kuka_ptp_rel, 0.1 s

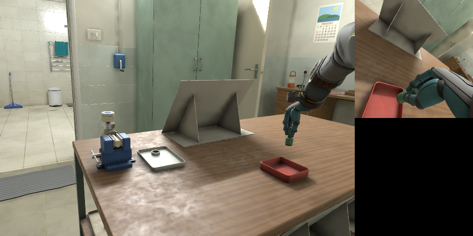R joints 5 49 -29 61 41 41 -32, 652 -187 141, 0 0 -100, 99 -17 0, 4, tips 13 31 104, 20 47 105, 5 48 105. Torso joints 470. Base. Camera 23 273 350, 96 -16 -25, -15 -99 4

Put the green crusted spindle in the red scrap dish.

PTP_REL {A1 0.46, A2 0.88, A3 0.98, A4 0.75, A5 0.62, A6 -1.69, A7 -1.10}
GRIP(0.0)
